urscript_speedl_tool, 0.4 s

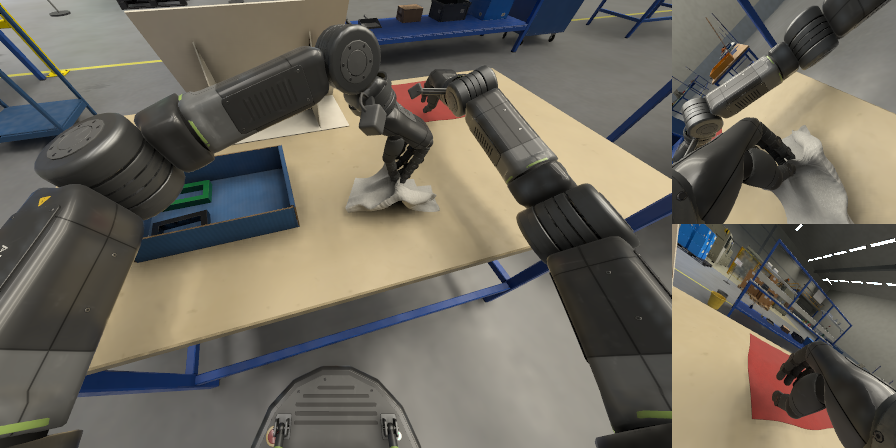R 261 331 659, 2 87 50, 4 -50 86, 15, tips 15 32 124, 21 62 125, 4 62 126, -12 63 122, -27 65 109. L 126 304 332, 4 100 0, -100 4 -9, 0, tips 16 -36 125, 23 -50 126, 5 -50 126, -13 -47 122, -27 -49 110. Base. Head 0 39. Camera 373, 0 82 57, 100 0 0

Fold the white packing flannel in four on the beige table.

speedl(in_tool([0.000, 0.000, 0.000, 0.00, 0.00, 0.00]), a=5) # right
rq_move(214) # right
set_thumb([0.000, 0.000, 0.000]) # right
set_index([0.000, 0.000, 0.000]) # right
set_middle([0.000, 0.000, 0.000]) # right
set_ring([0.000, 0.000, 0.000]) # right
set_little([0.000, 0.000, 0.000]) # right
speedl(in_tool([0.000, -0.001, -0.003, 0.00, 0.00, 0.00]), a=5) # left
rq_move(255) # left
set_thumb([0.001, -0.002, -0.001]) # left
set_index([0.000, 0.000, 0.000]) # left
set_middle([0.000, 0.003, -0.001]) # left
set_ring([0.000, 0.000, 0.000]) # left
set_little([0.000, 0.000, 0.000]) # left
set_base([0.000, 0.000, 0.000])
set_head([0.00, 0.00])
